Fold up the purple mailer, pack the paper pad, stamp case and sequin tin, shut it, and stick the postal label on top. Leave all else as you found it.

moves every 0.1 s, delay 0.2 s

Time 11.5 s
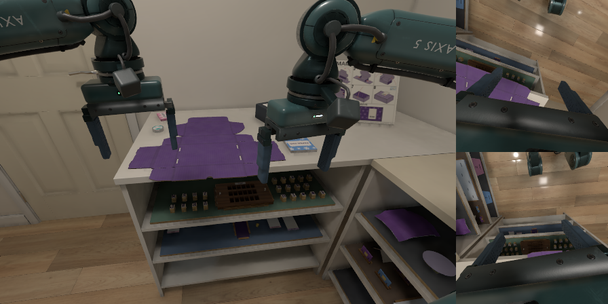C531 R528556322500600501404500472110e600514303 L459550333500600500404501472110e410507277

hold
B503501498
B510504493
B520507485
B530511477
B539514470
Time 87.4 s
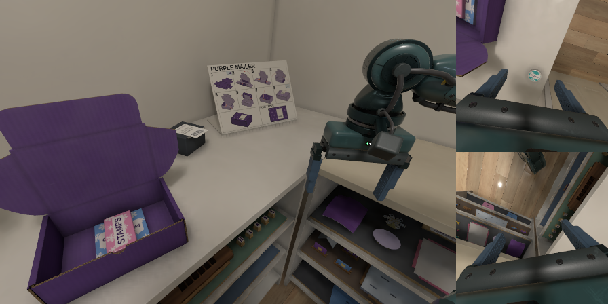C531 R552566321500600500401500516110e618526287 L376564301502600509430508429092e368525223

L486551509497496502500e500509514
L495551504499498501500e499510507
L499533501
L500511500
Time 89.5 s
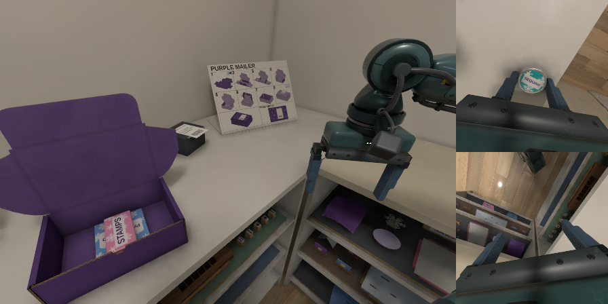C531 R552566321500600500401500516110e618526287 L365598310500600500438500421051e369530236

L500500500500500500496
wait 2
L500478500500500500504
L500456500
L502447499
L505450497501501500500
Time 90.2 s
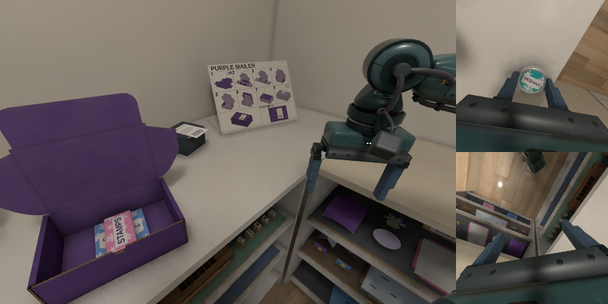C531 R552566321500600500401500516110e619526287 L365592310500600500438500421050e369529236

L514454491503504500500e501485485
L524460484505507500500
L531468479507509500500
L536475477508510500500
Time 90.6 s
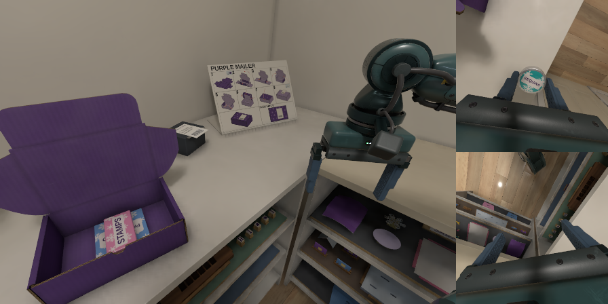C531 R552566321500600500401500516110e618526287 L369571307500600504435503424050e370523232

L539480477508511500500
L542482480508511499500
L546487487506510499500
L550493496503508500500
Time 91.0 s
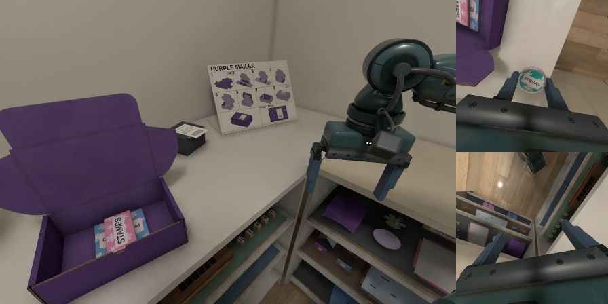C531 R552566321500600500401500516110e618526287 L385560298501599516424511435050e368525220

L550501508499506500500e507478521
L547508518496505500500
L543512524495503500500
L542514526495502501500
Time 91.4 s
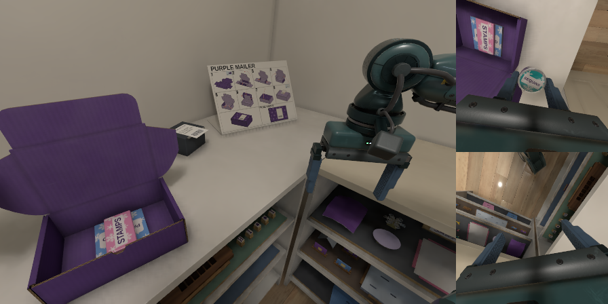C531 R552566321500600500401500516110e618526287 L406558298502598518418512444050e369521221

L541515527495501501500
L541515527494501500500e525484548
L541515527494502500500e529487547
L539516526495502501500
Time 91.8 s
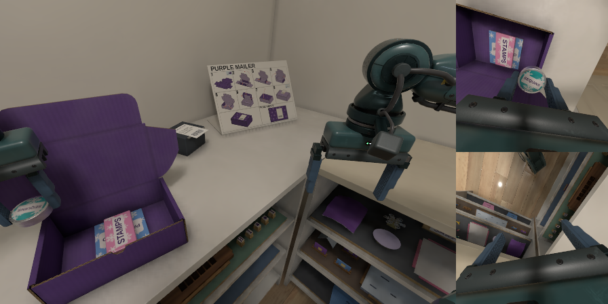C531 R552566321500600500401500516110e618526287 L424564309501600509416506446050e377512241

L534523522496501501500
L526532517497501500500
L514542509498501500500
L504547502e503516514
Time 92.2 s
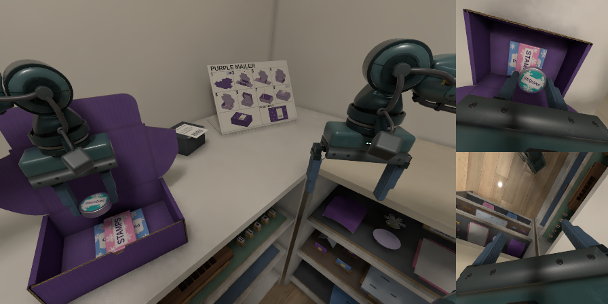C531 R552566321500600500401500516110e618526287 L440573319500600501415500447050e389509261

L500536500
L500521500501500500516
L500510500
hold
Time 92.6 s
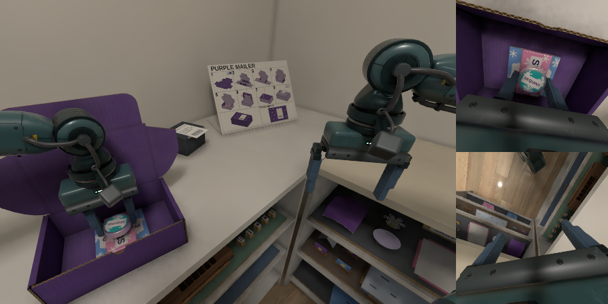C531 R552566321500600500401500516110e618526287 L442590321500600500415500448051e392515268

hold
hold
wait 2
R486497506496503505460 L499480500
R473494513491505511460 L499460499500500500478
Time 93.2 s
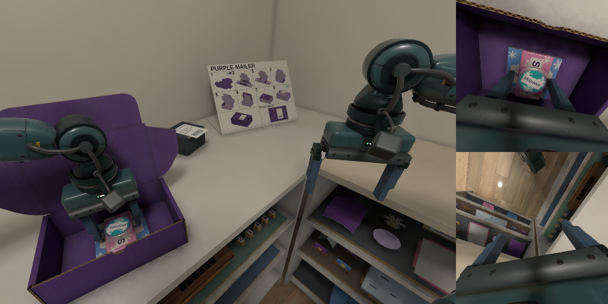C531 R552566321500600500401500516110e618526287 L442591321500600500415500448066e392516268

R467493515490507513460 L496454496
R467493515490507514460 L490460490e494484482
R468493515490507514460 L480476479e485490474
R468494515490507513460 L472491469e476500466
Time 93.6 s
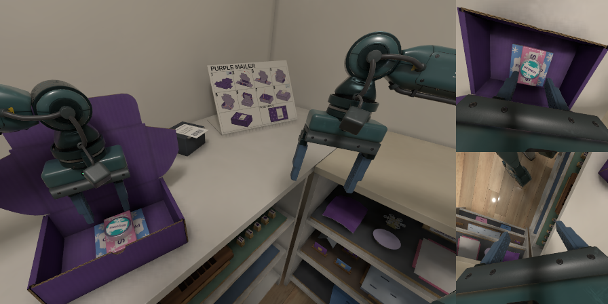C531 R543564325487599490403490523090e614522292 L441578320500600501415500448051e391512265

R467494515490507513460 L468499465e472507462
R468493515490507513460 L469502466e475510463
R469493515490507514460 L475512472e479513469
R468493515490507514460 L480525478499500500500e484516478
